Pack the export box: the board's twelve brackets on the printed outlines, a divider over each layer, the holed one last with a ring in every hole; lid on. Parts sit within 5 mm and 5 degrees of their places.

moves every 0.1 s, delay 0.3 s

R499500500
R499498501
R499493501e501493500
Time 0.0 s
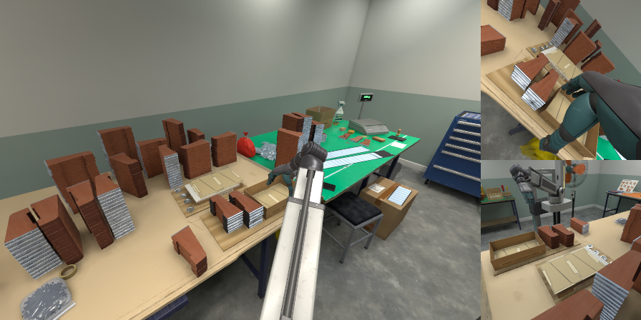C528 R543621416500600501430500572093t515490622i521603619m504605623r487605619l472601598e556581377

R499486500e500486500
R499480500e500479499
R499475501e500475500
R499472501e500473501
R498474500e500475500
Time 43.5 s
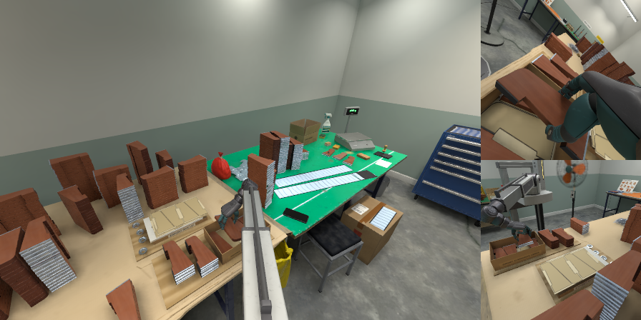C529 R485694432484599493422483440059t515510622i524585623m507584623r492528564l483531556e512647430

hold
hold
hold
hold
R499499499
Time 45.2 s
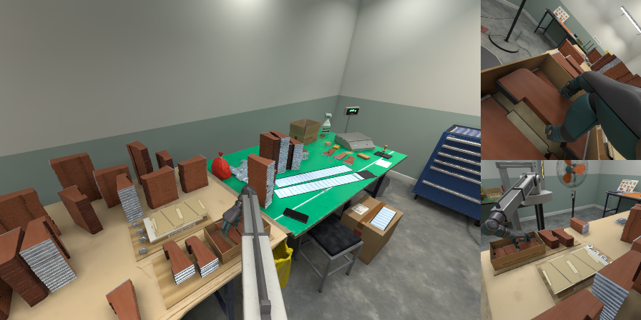C529 R487709433482598489431480431059t515510622i524584623m507584623r492528564l483531556e512660435

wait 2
R499500500t502524495i499491500m499484497
R499500500500499500500t501508499i500497500m500494499
Rt500499500i500501500m500501500r499500500
Rr500500501
R499499499t499499500r501500500
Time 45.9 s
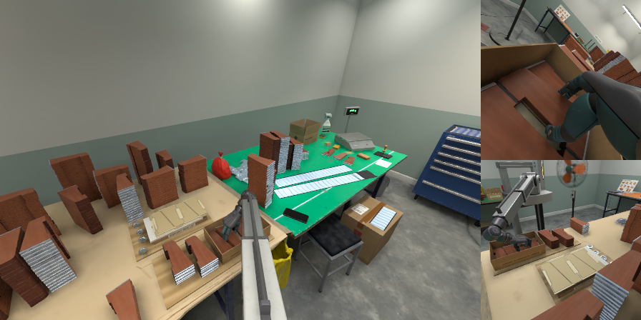C529 R487716433482598489430480431059t515510623i524584623m507584623r492528564l483531556e512668435

R498497499i500501500m500501500r500500499
R498491499t500498500i500503500m500503500r500500499
R498483499t500493499i500507499m500507500r499500503l500500502
R497475499l499500505
R497469499t500497499r499502507l499501510
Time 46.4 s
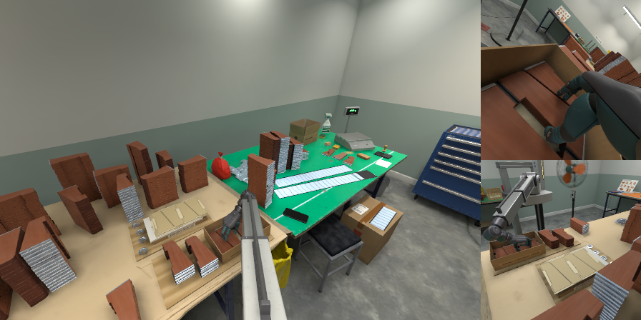C529 R486716432482598489431480430064t515507623i524586623m507586623r493528565l484531557e512667435

R497463499500501500500i499501500r499501506l500500506
R497462499t500501500i499499500
R498475500m499500500r500501503l500501502
R499492500r500501503l500501503
Rr500501503
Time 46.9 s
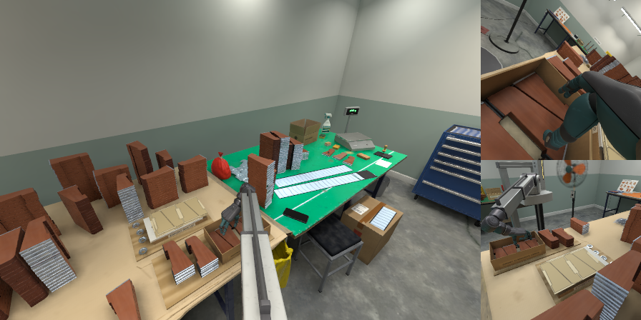C529 R485699432482598490430480431076t515502621i524593622m507592623r492530573l482531564e511651434

Rr500501503l500501502
Rl500501502
Rt500499501i499502500m500495500l500500503
Rt500495501i497506499m499484498
Rt500491500i494509497m499457482
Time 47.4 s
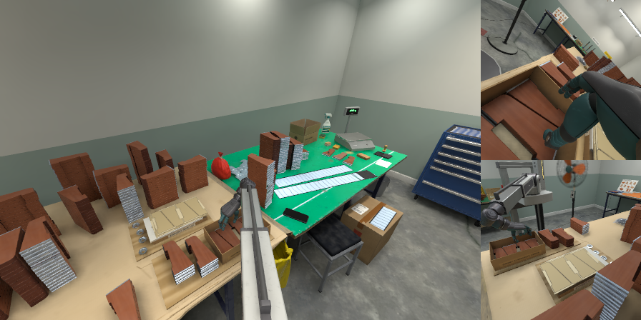C529 R485695431482598489431480431075t515502622i523592622m506592623r492531578l482532568e511649434

Rt500490500i494509497m500452468
Ri495506498m501466470
hold
Rm501496493
Rm500499496
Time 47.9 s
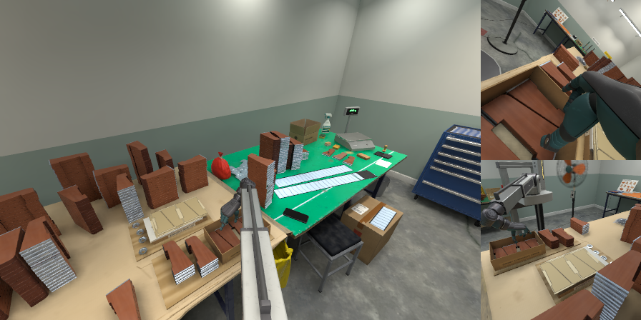C529 R485695431482598489431480431066t515492622i517602619m505544600r492531578l482532570e511649434

R497500501500501499500t500501500i500499501
R488501505500508498500t500505500i500495502
R476501510499515497500t500508499i500492502
R466502514499521496500t500510499i500491502
R459502516499526495500t500509499i500491500
